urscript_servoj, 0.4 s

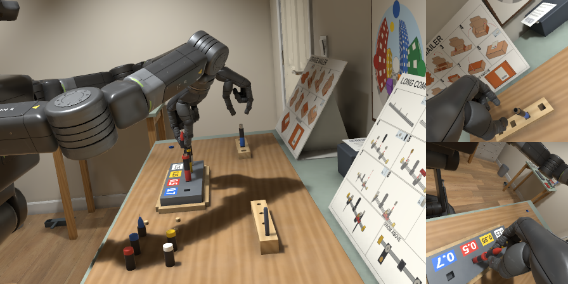R joints 96 18 -72 68 119 -96 -69, 494 -27 141, 0 0 -100, -57 82 0, 4, tips 15 34 124, 16 60 125, 7 45 65, -10 43 58, -22 41 53. L joints 96 46 -74 79 67 -74 32, 644 294 140, 0 0 -100, -100 0 0, 13, tips 15 -27 124, 15 -67 125, 7 -43 74, -10 -40 66, -21 -39 59. Torso joints 230. Base. Camera 581 -996 371, -2 97 -24, 100 0 -10
servoj([1.6759, 0.3210, -1.2612, 1.1803, 2.0810, -1.6674, -1.2121]) # right
rq_move(245) # right
set_thumb([0.015, 0.034, 0.124]) # right
set_index([0.016, 0.060, 0.125]) # right
set_middle([0.007, 0.045, 0.065]) # right
set_ring([-0.010, 0.043, 0.058]) # right
set_little([-0.022, 0.041, 0.053]) # right
servoj([1.6763, 0.8043, -1.2846, 1.3725, 1.1757, -1.2997, 0.5547]) # left
rq_move(220) # left
set_thumb([0.015, -0.027, 0.124]) # left
set_index([0.015, -0.067, 0.125]) # left
set_middle([0.007, -0.043, 0.074]) # left
set_ring([-0.010, -0.040, 0.066]) # left
set_little([-0.021, -0.039, 0.059]) # left
set_torso([0.230])
set_base([0.000, 0.000, 0.0000])

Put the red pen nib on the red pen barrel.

servoj([1.6673, 0.3147, -1.2637, 1.1743, 2.0734, -1.6607, -1.2177]) # right
rq_move(254) # right
set_thumb([0.016, 0.040, 0.122]) # right
set_index([0.017, 0.054, 0.123]) # right
set_middle([0.007, 0.044, 0.065]) # right
set_ring([-0.010, 0.042, 0.058]) # right
set_index([0.015, -0.066, 0.125]) # left
set_middle([0.007, -0.044, 0.074]) # left
set_ring([-0.010, -0.040, 0.065]) # left
set_little([-0.021, -0.040, 0.059]) # left
